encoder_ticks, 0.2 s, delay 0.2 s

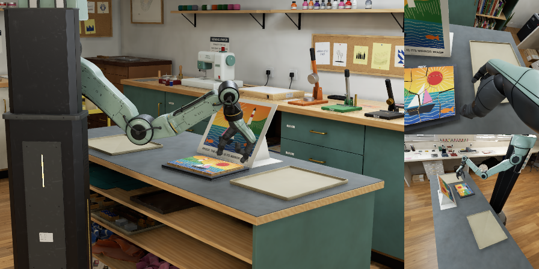R joints 96 40 81 21 -109 -7, 113 -614 96, 17 41 -90, 29 -89 -35, 50, tips 20 9 149, 20 103 150, 8 52 89, -13 49 80. Torso joints 618. Base. Camera -2019 -658 599, 98 7 -20, 7 -100 0
3138,2506,2964,2281,812,1972,50,20,9,149,20,103,150,8,52,89,-13,49,80,618,0,0,2048

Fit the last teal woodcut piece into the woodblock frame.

done
